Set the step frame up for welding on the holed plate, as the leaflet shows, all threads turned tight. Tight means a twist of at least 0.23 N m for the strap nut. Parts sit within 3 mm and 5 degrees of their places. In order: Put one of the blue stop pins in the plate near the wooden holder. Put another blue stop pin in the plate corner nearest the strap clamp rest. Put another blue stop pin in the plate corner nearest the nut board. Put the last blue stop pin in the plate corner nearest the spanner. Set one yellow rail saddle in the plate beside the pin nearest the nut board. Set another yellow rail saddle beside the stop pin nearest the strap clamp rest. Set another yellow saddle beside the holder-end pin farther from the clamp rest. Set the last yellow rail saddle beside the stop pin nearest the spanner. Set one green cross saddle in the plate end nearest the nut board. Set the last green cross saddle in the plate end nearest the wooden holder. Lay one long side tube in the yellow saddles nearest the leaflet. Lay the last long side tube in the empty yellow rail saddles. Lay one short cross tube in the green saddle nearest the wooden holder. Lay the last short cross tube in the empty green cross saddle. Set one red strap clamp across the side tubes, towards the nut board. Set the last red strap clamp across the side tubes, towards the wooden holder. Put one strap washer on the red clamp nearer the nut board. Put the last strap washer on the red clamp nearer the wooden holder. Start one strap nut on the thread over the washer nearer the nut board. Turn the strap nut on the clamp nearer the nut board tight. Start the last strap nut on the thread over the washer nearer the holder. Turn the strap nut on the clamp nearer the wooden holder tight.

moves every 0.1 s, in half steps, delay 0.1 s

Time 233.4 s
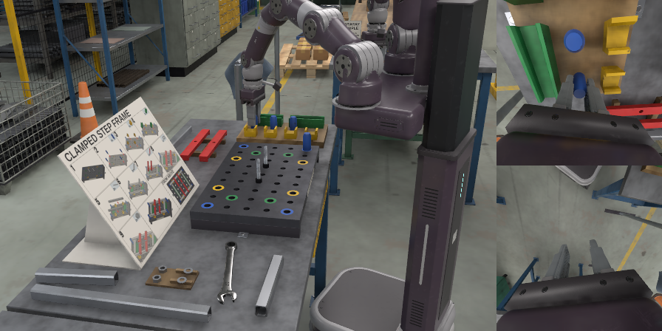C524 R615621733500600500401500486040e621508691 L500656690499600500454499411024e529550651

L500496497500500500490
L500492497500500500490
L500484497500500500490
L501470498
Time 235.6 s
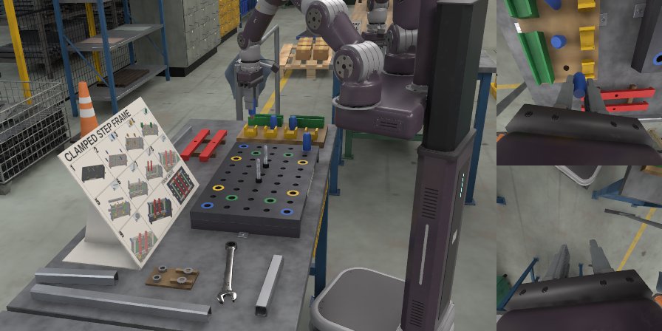C524 R615621732500600500401500486040e621508691 L499638679500600501453500412024e531534641

L485492396
L486494395
L486494395
L486492398
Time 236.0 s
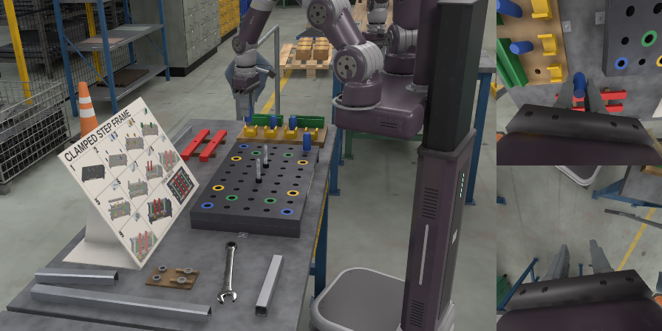C524 R615621732500600500401500486040e621508691 L495637657500600501453501412024e528527629

L486492402
L488500416
L490506433
L494516458
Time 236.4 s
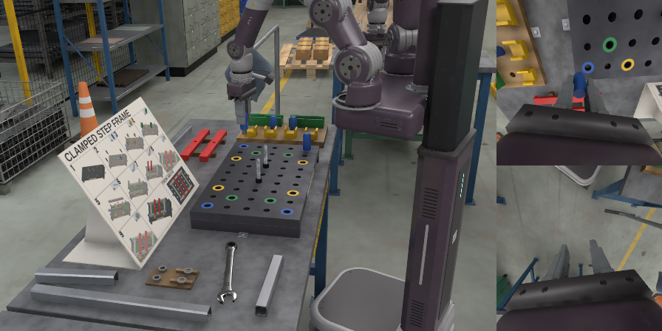C524 R615621732500600500401500486040e621508691 L492637637500600500453500412024e526523618

L498520479
L500514493
L501506498
hold
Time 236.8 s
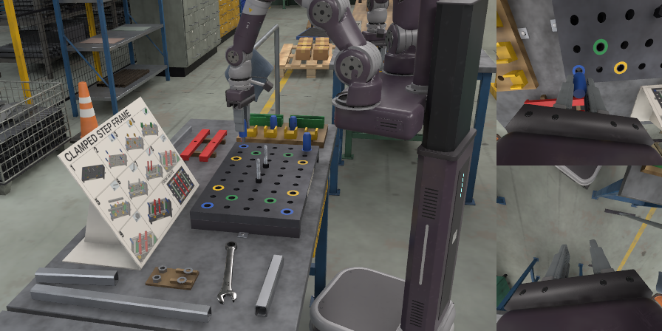C524 R614621732500600500401500486040e621508691 L491641633500600500453500412024e523524616

hold
hold
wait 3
L503506500
L504514498
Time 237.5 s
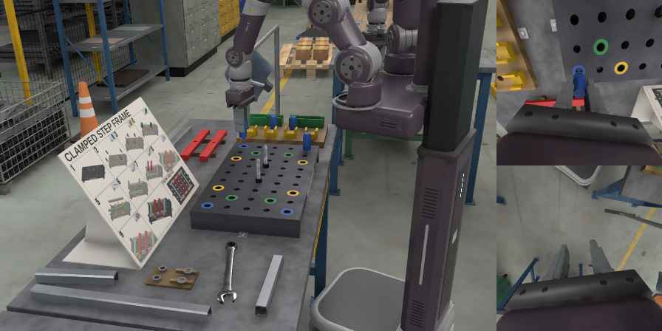C524 R614621732500600500401500486040e621508691 L491641633500600500453500412024e523525616

L504518498500500503500
L501518498
L501518498
L501518498
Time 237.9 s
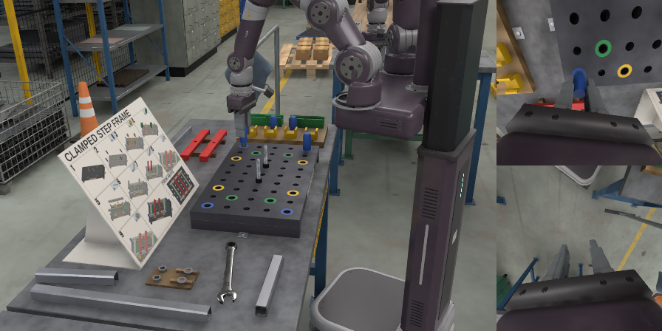C524 R614621732500600500401500486040e621508691 L491646633499600500453499412024e521527618

L501516498
L501512498
L501506498
hold
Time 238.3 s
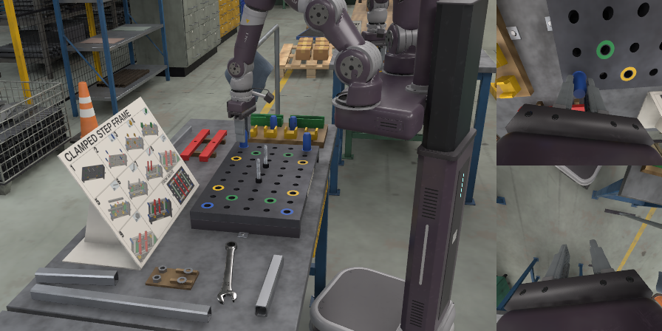C524 R615621732500600500401500486040e621508691 L491649633499600500453499412024e519530619

hold
L501498498
hold
hold
hold
